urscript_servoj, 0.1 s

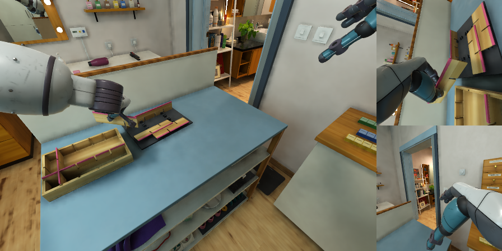R joints 80 53 -12 133 42 -90 77, 680 -279 1328, 62 38 -69, 77 -48 42, 119, tips 21 -14 152, 30 130 154, 6 130 155. L joints 152 54 -141 121 38 -73 62, 724 397 1002, 12 63 -77, -99 9 -7, 0, tips 21 -48 153, 30 -67 154, 6 -68 154. Torso joints 434. Base. Camera 222 11 1399, 77 10 -63, 13 -99 0
servoj([1.3958, 0.9198, -0.2105, 2.3194, 0.7305, -1.5786, 1.3465]) # right
rq_move(0) # right
set_thumb([0.021, -0.014, 0.152]) # right
set_index([0.030, 0.130, 0.154]) # right
set_middle([0.006, 0.130, 0.155]) # right
servoj([2.6582, 0.9505, -2.4642, 2.1042, 0.6637, -1.2766, 1.0879]) # left
rq_move(255) # left
set_thumb([0.021, -0.048, 0.153]) # left
set_index([0.030, -0.067, 0.154]) # left
set_middle([0.006, -0.068, 0.154]) # left
set_torso([0.434])
set_base([0.000, 0.000, 0.0000])

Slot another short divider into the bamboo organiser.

servoj([1.3983, 0.9200, -0.2131, 2.3177, 0.7293, -1.5813, 1.3455]) # right
servoj([2.7375, 1.0971, -2.5352, 2.1834, 0.5658, -1.1439, 0.9409]) # left
set_thumb([0.023, -0.064, 0.147]) # left
set_index([0.029, -0.057, 0.150]) # left
set_middle([0.006, -0.064, 0.152]) # left
set_base([0.000, 0.000, -0.0002])
